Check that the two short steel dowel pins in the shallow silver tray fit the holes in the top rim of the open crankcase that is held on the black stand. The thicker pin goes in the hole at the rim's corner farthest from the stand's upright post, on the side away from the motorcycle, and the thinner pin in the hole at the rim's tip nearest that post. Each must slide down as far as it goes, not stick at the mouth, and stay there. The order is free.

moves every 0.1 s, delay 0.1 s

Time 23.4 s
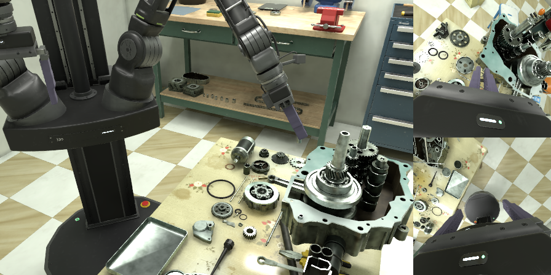C532 R406578405500600500405500470110e341505458 L566617434549584475483481403011e487511504

hold
hold
hold
hold
hold
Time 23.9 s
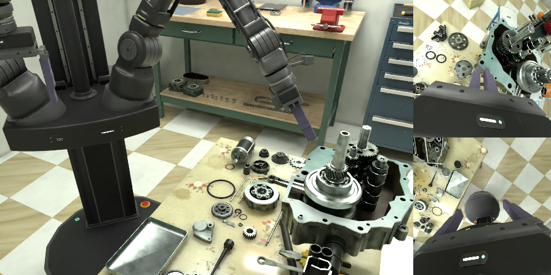C532 R406578404500600500405500470110e341505458 L569617434549583474484480404011e489512503

L498499501
L497498501
hold
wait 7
L506500499
L514500498
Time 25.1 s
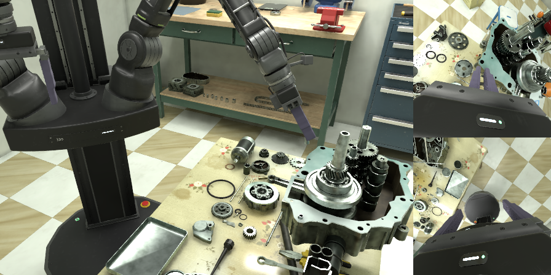C532 R406578404500600500405500470110e341505458 L569617434549583474484480404011e489512503

L518500498
L518500499
L516502499
L512503499
L506501499
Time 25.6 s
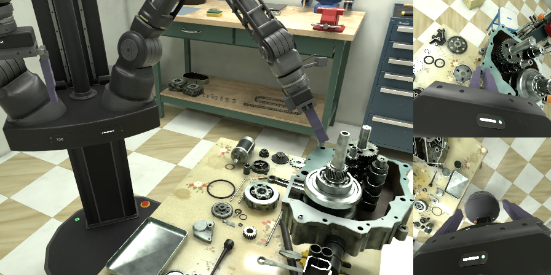C532 R406578404500600500405500470110e341505458 L578618432549583474484480403011e494516500

L501499500
hold
hold
L498499502
L498500502
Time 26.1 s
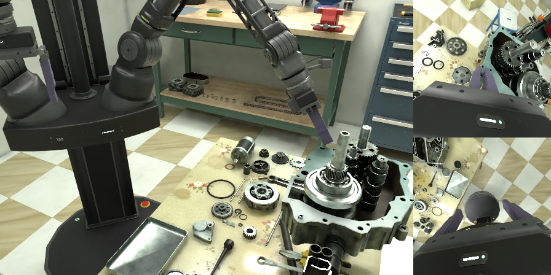C532 R406578404500600500405500470110e341505458 L580619432549583474483480404011e495517500

L499501501501500500500
L499501501503500501500
L499501501504500501500
L498500501504500501500
L498500501504500501500
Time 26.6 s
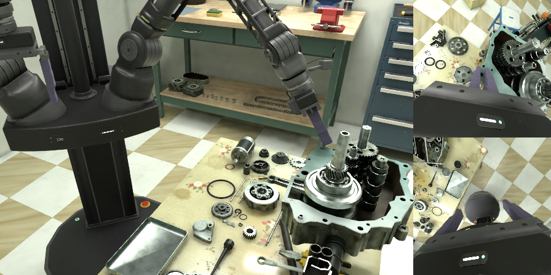C532 R406578404500600500405500470110e341505458 L580620432548585477484483403011e496517499

L498500501503500501500
L499500502502500501500
L499500502502500501500
L499500502503500501500
L498500501503500501500
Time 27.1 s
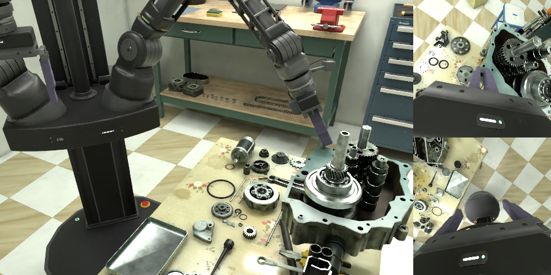C532 R406578404500600500405500470110e341505458 L580620432547586481484488402011e497518497

L499500502503499501500
L499500502503499501500
L499501501504500502500
L499501501505500502500e507506497
L499501501506500502500
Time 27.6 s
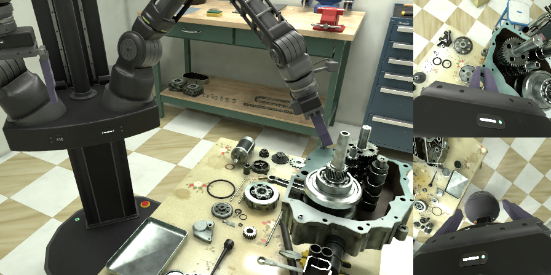C532 R406578404500600500405500470110e341505458 L580620432545588487484493401011e499520496

L499501501505500502500
L499500501503500501500
hold
hold
L499500501
L499501501
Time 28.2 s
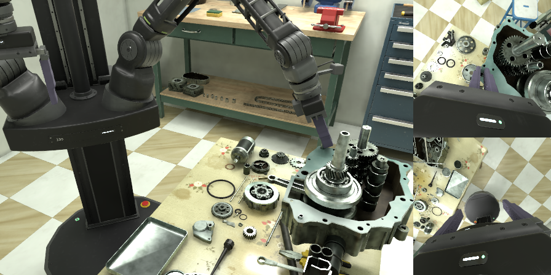C532 R406578405500600500405500470110e341505458 L580621432543590493484500401011e501522494

L499502501
L499502501
L499502501
L499502501
hold
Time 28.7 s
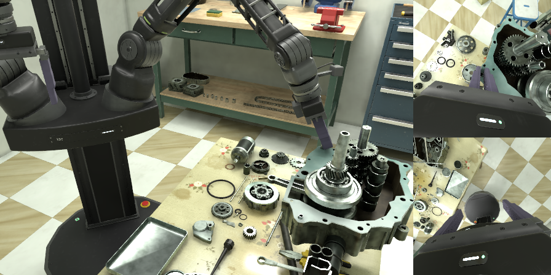C532 R406578404500600500405500470110e341504458 L580622432543590493485500401011e501522494

L499501501
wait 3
L499499501500500500510
L499499501500500500509
hold
hold
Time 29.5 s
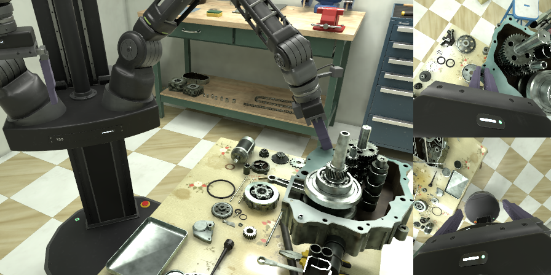C532 R406578404500600500405500470110e341504458 L580623432543590493485500401011e501522493

hold
hold
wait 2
L499496500
L500494500
L500492500
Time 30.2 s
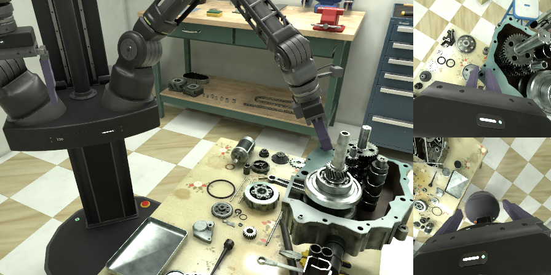C532 R406578404500600500405500470110e341504458 L580622432543590493485500401020e501522493

L499491501
L499493501
L499495500
hold
hold
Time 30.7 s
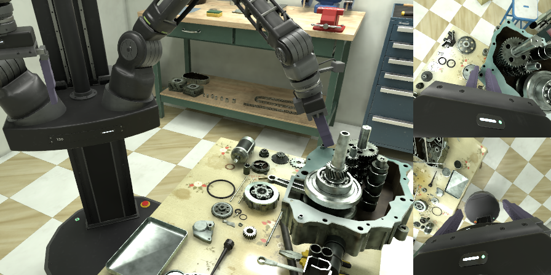C532 R406578405500600500405500470110e341504458 L580619432543590493485500401020e501521494

L499499501500500500487
hold
hold
hold
hold
hold
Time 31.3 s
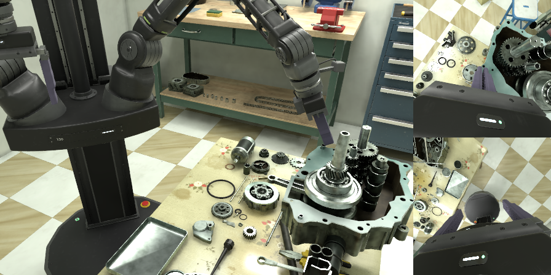C532 R406578404500600500405500470110e341504458 L580619432543590493485500401004e501521494

hold
L499499501
L499500501
hold
L499500500
L499501500
L499502501
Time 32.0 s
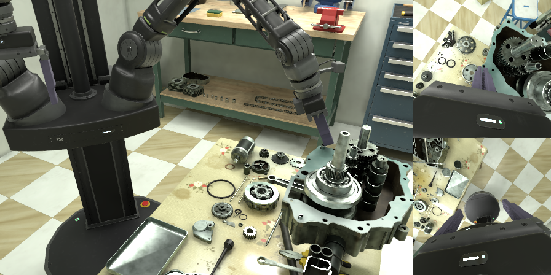C532 R406578404500600500405500470110e341504458 L580620432543590493485500401004e501522494

L499502501
L499502501
L498502500
hold
L499501500
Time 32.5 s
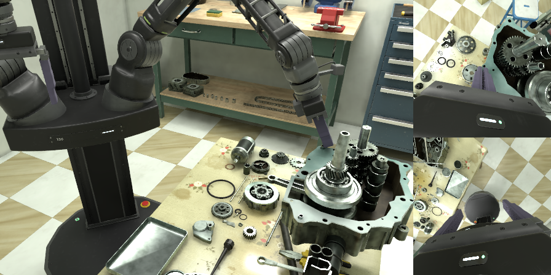C532 R406578405500600500405500470110e341504458 L580621432543590493485500401004e501522494

hold
hold
L499492501
L497483501500500500506
L490475502
